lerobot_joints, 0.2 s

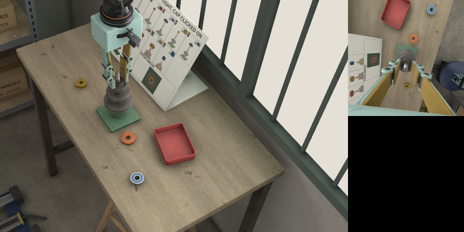R joints 18 43 91 0 47 -112, 833 -259 188, 0 0 -100, -100 -7 0, 34. Torso joints 161. Camera 309 -1225 1379, 39 49 -78, 84 -54 7
{"j1.pos": 17.9, "j2.pos": 42.5, "j3.pos": 91.0, "j4.pos": 0.0, "j5.pos": 46.6, "j6.pos": -112.0, "grip.pos": 19, "t1.pos": 161.2}

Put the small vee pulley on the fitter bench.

{"j1.pos": 17.9, "j2.pos": 42.1, "j3.pos": 90.8, "j4.pos": 0.0, "j5.pos": 47.2, "j6.pos": -112.0, "grip.pos": 14, "t1.pos": 161.2}
